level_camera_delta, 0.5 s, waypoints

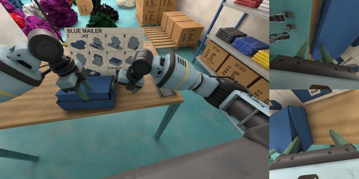R -56 407 339, -41 90 13, 91 40 9, 101. L -200 341 273, 17 99 2, -8 -1 100, 45. Base. Head -13 50. Camera 474, 0 76 64, 100 0 0

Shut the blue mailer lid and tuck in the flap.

R502490498500502493499 L499550495499500500500 B500500500 E499500
